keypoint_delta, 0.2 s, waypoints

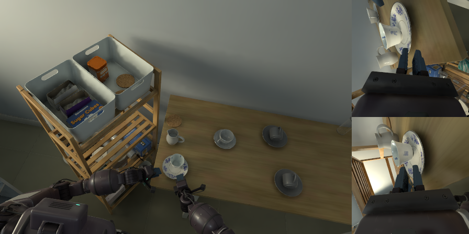R 143 1290 469, -13 47 87, 34 85 -41, 14. L 17 1313 507, 76 54 38, -49 84 -22, 14. Camera 1402, 8 83 56, 100 -9 0

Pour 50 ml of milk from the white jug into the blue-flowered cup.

R511494506484497498494495504 L499498496496500506496500507
